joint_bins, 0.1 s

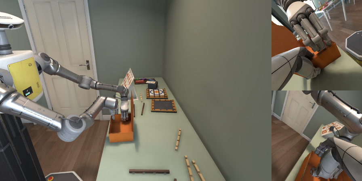R joints 50 6 -66 79 60 -46 -17, 546 229 868, 0 15 -99, 5 99 15, 48, tips 13 19 134, 25 84 135, 6 82 135, -11 84 131. L joints 33 38 -33 74 85 -74 -73, 624 275 808, 0 0 -100, -1 100 0, 8, tips 19 -50 132, 25 -72 135, 7 -75 135, -11 -74 130. Torso joints 837. Base. Camera 651 -824 1524, 7 92 -39, 100 -8 -2

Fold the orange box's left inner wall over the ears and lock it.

127 128 128 126 129 129 126 118 128 128 128 128 128 128 129 129 129 128 128 128 128 128 128 127 128 128 128 12 128 128 128 128 128 128 128 128 128 128 128 128 128 128 128 128
